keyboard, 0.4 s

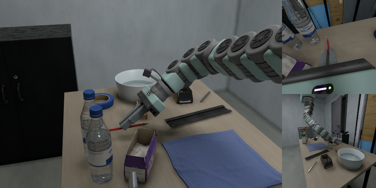R -61 472 759, -75 62 -23, -29 0 96, 6. Base. Camera 1284, 0 43 90, 100 1 0

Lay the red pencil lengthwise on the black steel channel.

> r7 x6
